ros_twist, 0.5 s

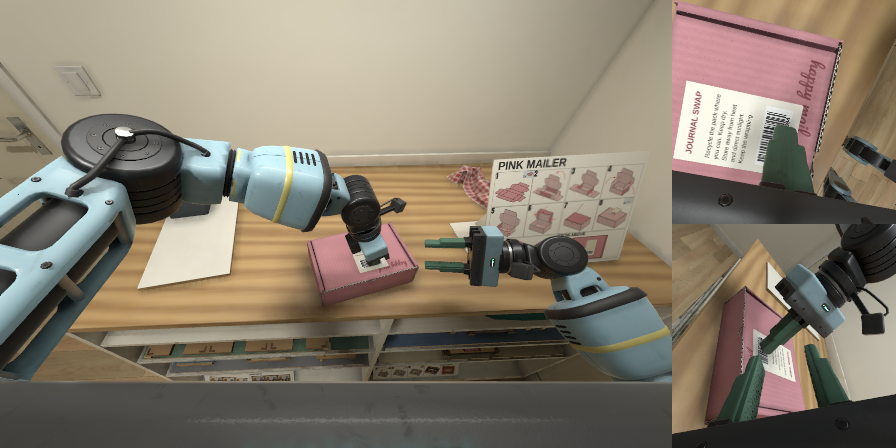R 416 -199 165, 22 95 -24, 42 13 90, 40. L 454 -94 95, 9 -28 -96, -96 -27 -1, 0. Base. Head 0 46. Camera 112 0 570, 70 0 -72, 0 -100 0

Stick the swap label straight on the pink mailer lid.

right_twist: {linear: {x: 0.000, y: 0.000, z: 0.000}, angular: {x: 0.00, y: 0.00, z: 0.00}}
right_gripper: {position: 0.040}
left_twist: {linear: {x: -0.002, y: -0.001, z: -0.016}, angular: {x: 0.00, y: 0.00, z: 0.00}}
left_gripper: {position: 0.000}
cmd_vel: {linear: {x: 0.000, y: 0.000}, angular: {z: 0.000}}
head: {pan: 0.00, tilt: 0.00}
